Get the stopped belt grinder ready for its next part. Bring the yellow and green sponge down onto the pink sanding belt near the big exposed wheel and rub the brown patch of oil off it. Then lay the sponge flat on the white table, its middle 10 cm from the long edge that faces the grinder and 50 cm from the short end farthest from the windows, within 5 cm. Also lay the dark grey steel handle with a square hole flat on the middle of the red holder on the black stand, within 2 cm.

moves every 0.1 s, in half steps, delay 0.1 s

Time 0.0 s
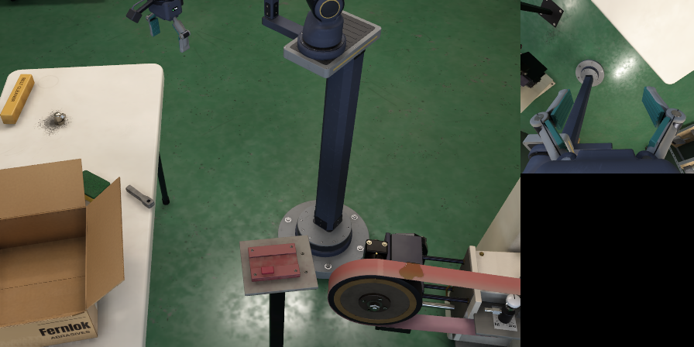C547 R444722574500600500425500566096e510634590

hold
R494510491498504503500
R481526477494512506500
R472542462490520508500
R462554451488528512500
R458560446488530516500
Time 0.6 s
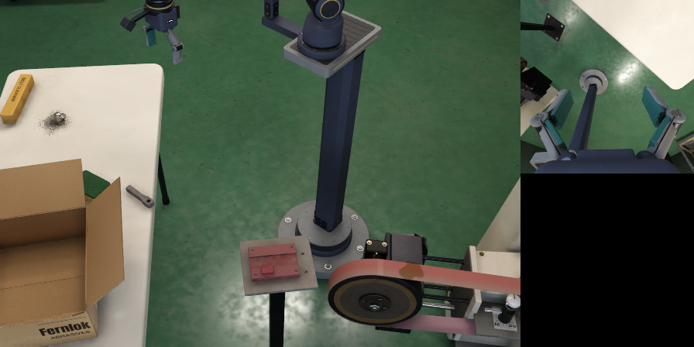C547 R438731567494600494436500577096e504637587

R456560445490530517500
R457562443490530517500
R457562443488530519500
R456560445490530520500
R455560447492532521500
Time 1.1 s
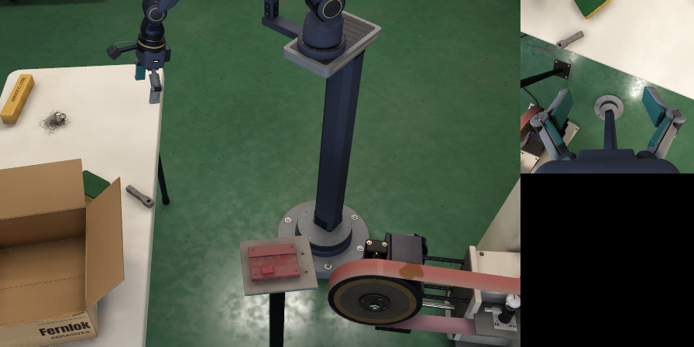C547 R426748551475596489460500592096e494646576

R456560445492532521500
R455560444495530520500
R456560445496530521500
R456560445496530521500
R456560445496530521500
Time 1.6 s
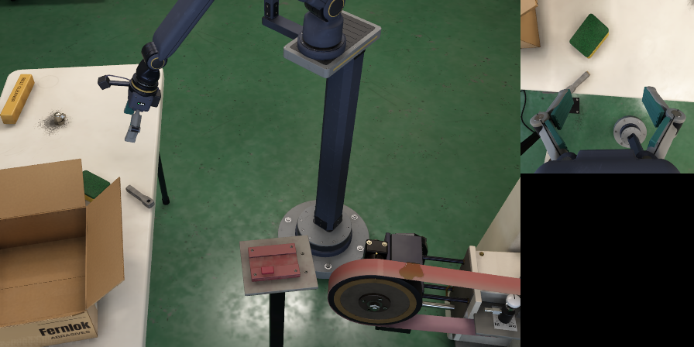C547 R414766536456590495489500599096e491663554

R456560445499532521500
R455560447501532522500
R455558447503530523500
R464550452502524520500
R475538461501518514500
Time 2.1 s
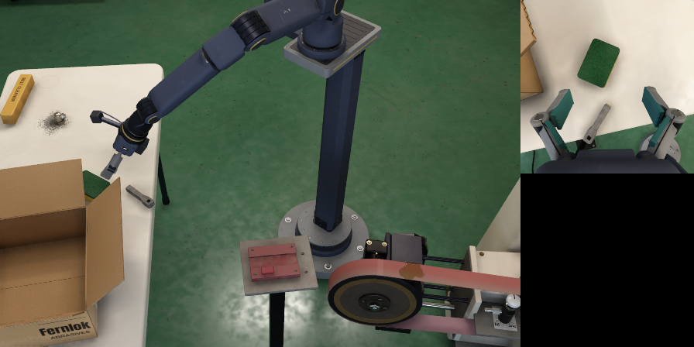C547 R402782522441580511517500598096e496695532

R486524477502512508500
R495510490
hold
hold
R497502501
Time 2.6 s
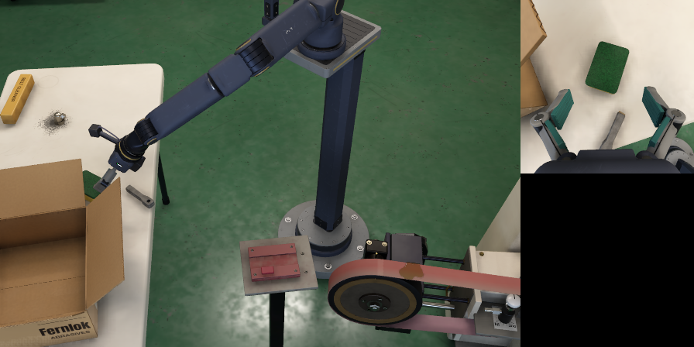C547 R400785519439578514523500597096e497703530

R482518503499500497500
R466536505497500493500
R461548506497500493500
R465552504
R472548504499500497500
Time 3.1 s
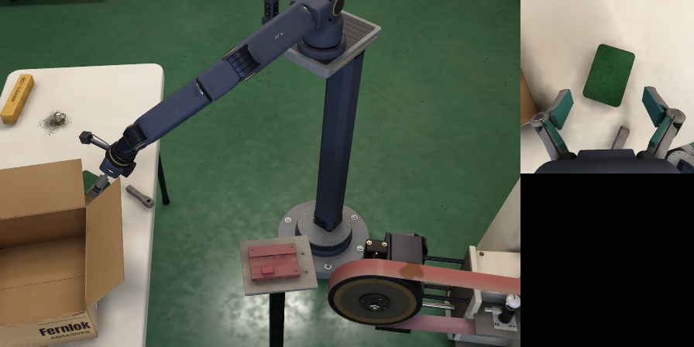C547 R392794520442580514523500597096e487716539

R482538503
R492522502
hold
hold
R498500499499498502460
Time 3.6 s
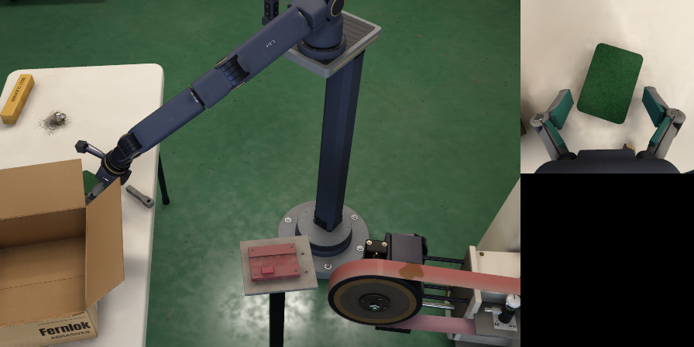C547 R390800521443581514523500597096e483724544

R498500499500500500460
R500500500500500500460
hold
R500500500500500500460
R500500500500500500460
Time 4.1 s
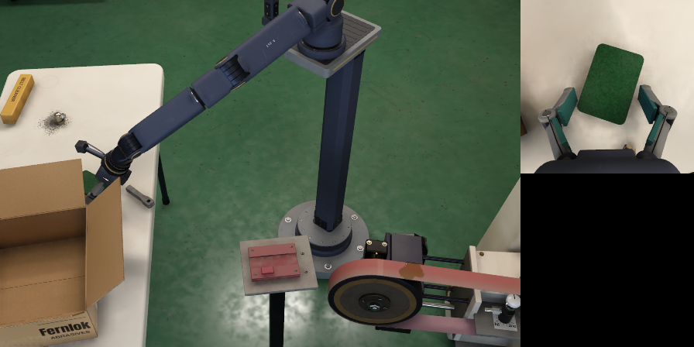C547 R390800520443581513522500597078e483724544

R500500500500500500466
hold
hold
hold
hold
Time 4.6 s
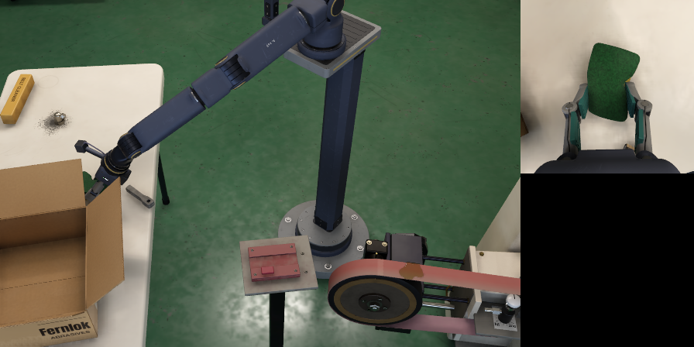C547 R390799520442581513522500597047e484723544

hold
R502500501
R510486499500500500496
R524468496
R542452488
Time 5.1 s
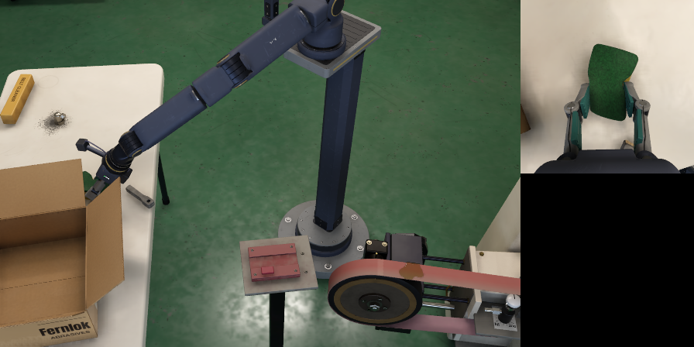C547 R392796520442581513522501597046e487717539

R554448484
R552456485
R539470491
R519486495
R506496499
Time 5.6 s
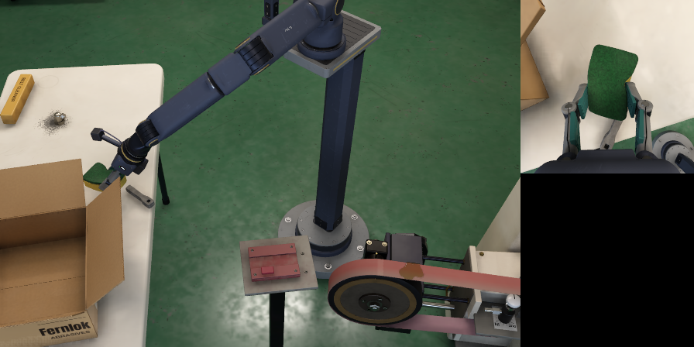C547 R404786517442581513522500597051e497702530

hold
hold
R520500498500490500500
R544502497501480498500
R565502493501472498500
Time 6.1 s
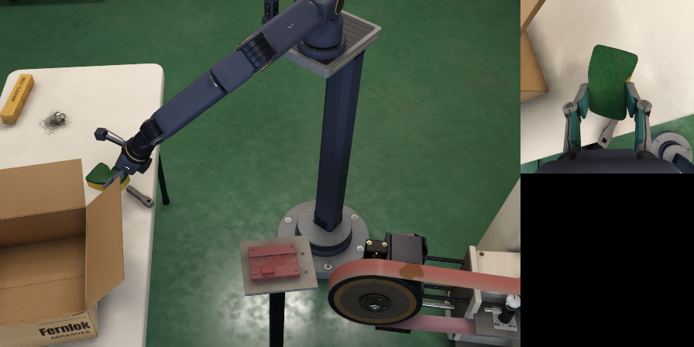C547 R408786517442581509515500599045e500697529

R577504493500468500500
R582504492500464500500
R582504492501464498500
R584504493499464497496
R585504491499464497509
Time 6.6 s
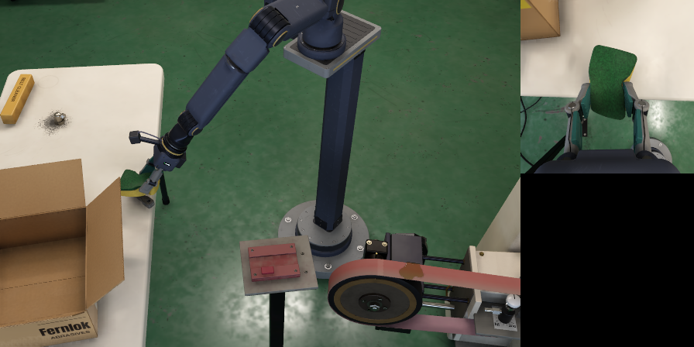C547 R431787515442581489481500598044e506680531

R583504490501464498500
R582504492501464498500
R582504492501464498500
R582504489501464498500
R583504488501462498500
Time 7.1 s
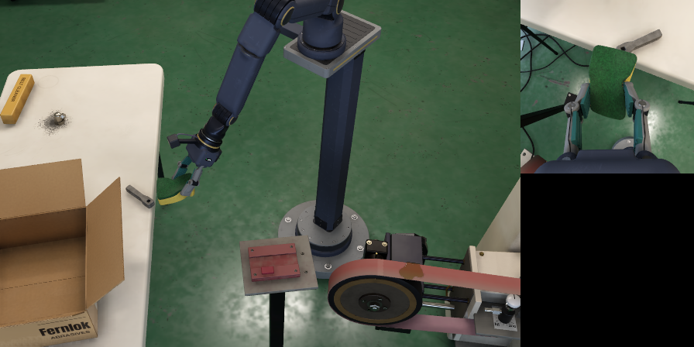C547 R455788512450582470448500586045e509672533

R581504486501462498500
R581506486501464498500
R581504486501464498500
R582504485501464498500
R581504482501464498500
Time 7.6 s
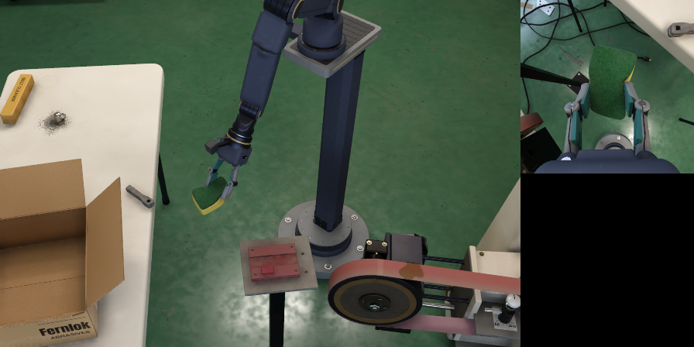C547 R478789508464582456422499562045e515669532

R581504482501464498500
R580504481500464500500
R581504479500462500500
R581506479501462498500
R579504478501464498500
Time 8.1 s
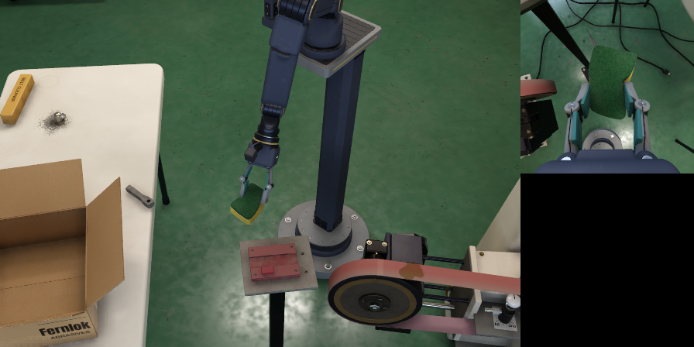C547 R500790503482583447405499531045e522669529

R580504476501464498500
R581504475500464500500e534502490
R580504474500464500500e534502490
R578502473501464498500e529500494
R578502473501462498500
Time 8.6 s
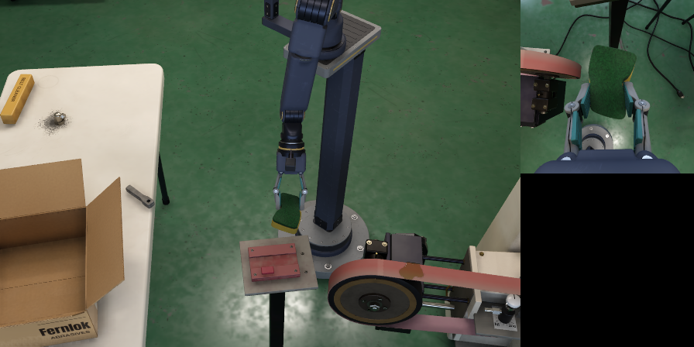C547 R523791496502583445400500497045e531669527

R579504471500462500500
R579504471500464500500
R579502471500464500500
R578502468500464500500
R576502467501464498500
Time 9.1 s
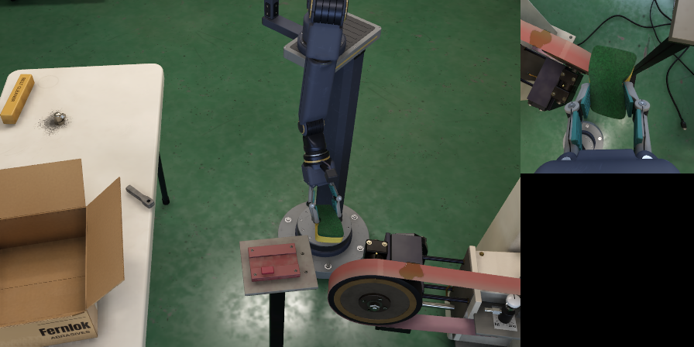C547 R545792488520583449408499462045e537670526

R576502467500462500500
R575502466500464500500
R578504465503464499500e498516492
R578504465502464501500e487522490
R574502468500464500500e469530490
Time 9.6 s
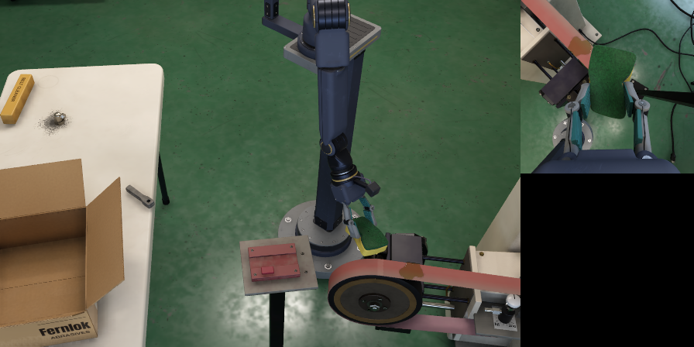C547 R566793478536584460427500432045e537674524

R558502475500472500500
R543504484501478498500
R538506488501482498500e406564496
R532502482497484501500e386594505
R531496479498484499500e410596508
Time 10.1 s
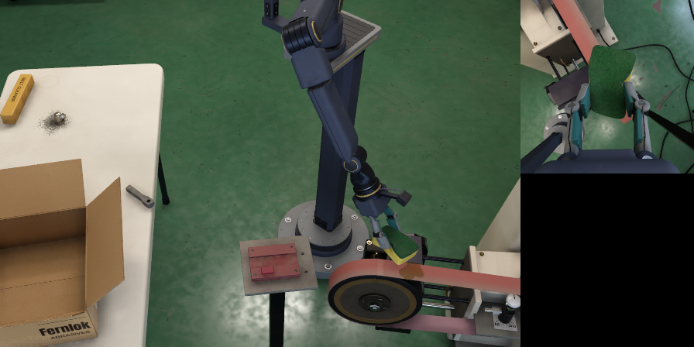C547 R580794473544585470444500417045e516691523

R531494477498484499500e457572504
R523498489499488497500e491538499
Re498512499
R502500501500500500500
hold
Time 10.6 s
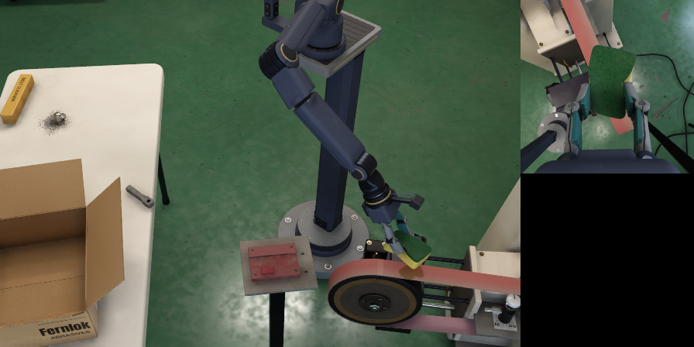C547 R584794470546584473450500413045e511700523

R500500500
hold
hold
R510514499500492500500
R521532496500482500500
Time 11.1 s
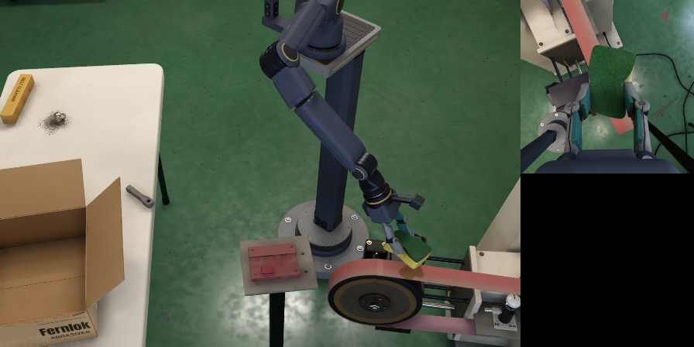C547 R585795470547584474453499412045e511702523

R529550494500474500500
R535564493498470499500
R528568496498474499500
R518566497500484500500
R507556497500492500500
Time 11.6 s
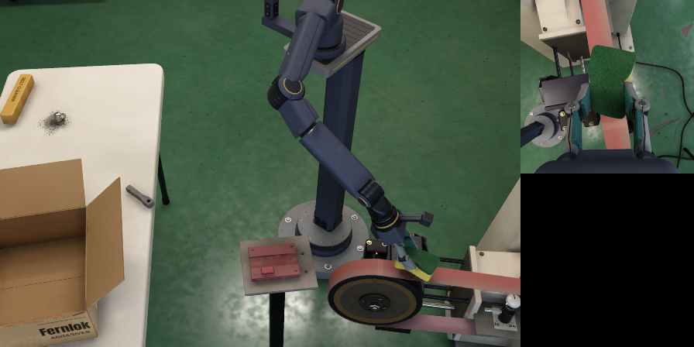C547 R592811469552584486474500404045e517726523

R503542499
R510524495
R527510491
R535506493
R535506500e525510497
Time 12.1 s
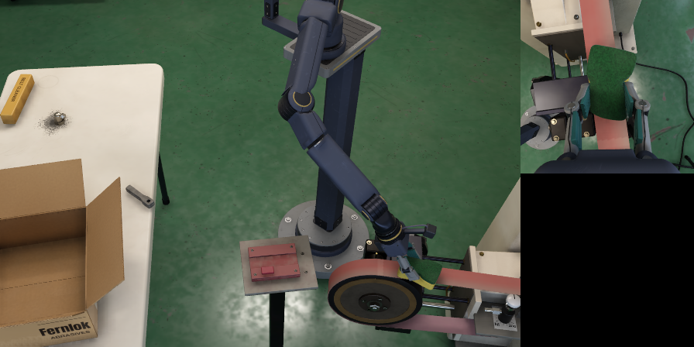C547 R597817467552584486475500403046e523731522

R514504508
R488502516
R461500518
R441500515
R440500506
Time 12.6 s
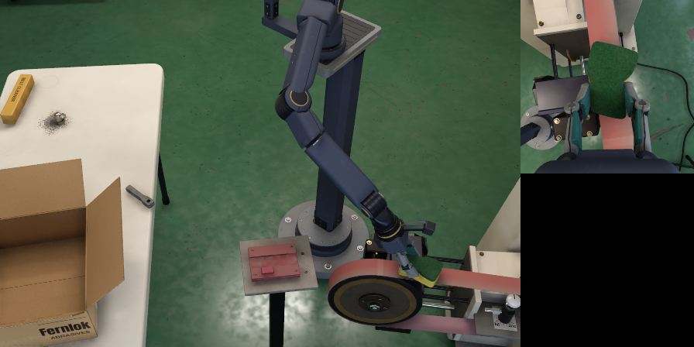C547 R592817470553584486475499403046e517730524

R454500498
R484502492
R513504487
R537504485
R558504486
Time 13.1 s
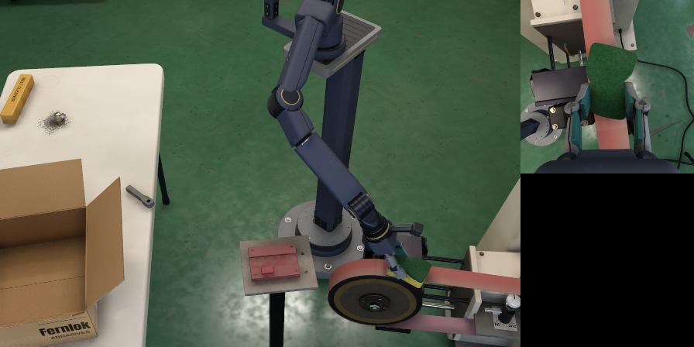C547 R590817468552584486475500403046e517731524

R558506493
R545504504
R519504512
R490502517
R460500515e458498512
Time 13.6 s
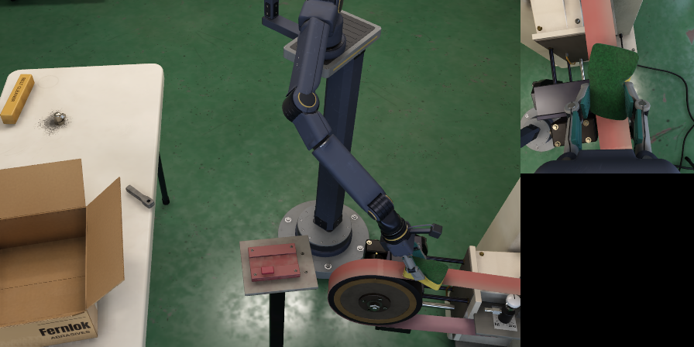C547 R597817469552584486475499403046e523731522

R442500514e447500517
R442500507
R453498500
R471484498
R487464499
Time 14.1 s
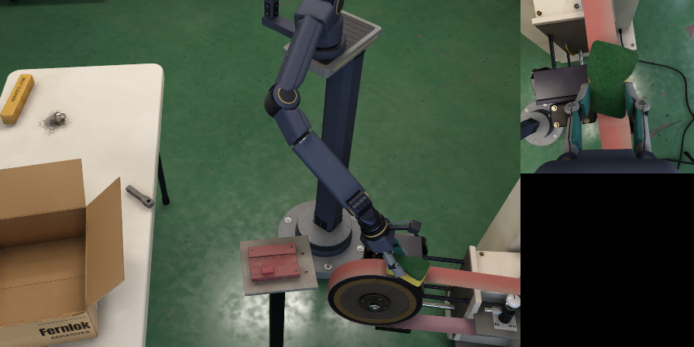C547 R585815470553584486475500403045e512729525

R496444500500508500500
R497432501500518500500
R497432501500526500500e491414492
R499438502502528501500e501412494
R499450502502524501500
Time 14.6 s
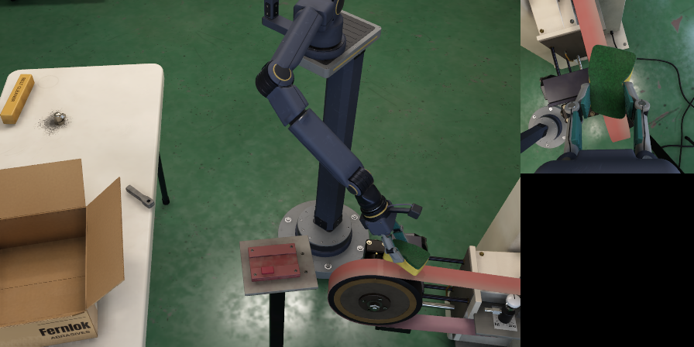C547 R584798470549584477458499409045e509709523

R499466502500518500500
R502482501
R500494500
hold
hold
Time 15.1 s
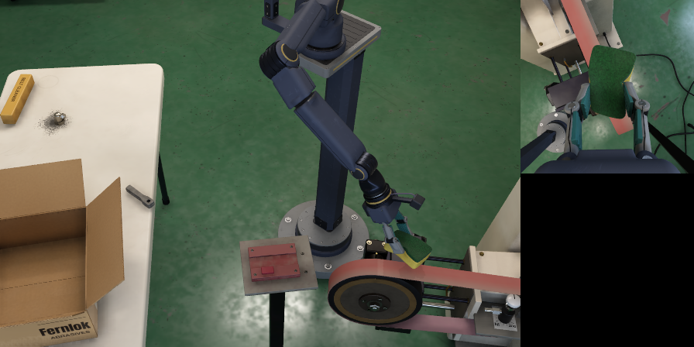C547 R584793470547584473451499413045e511700523

R475500510500510500500
R449498522500520500500e502438508
R438498528501524498500e486448515
R440500529501524498500e447492529
R438500528500524500500e417526540
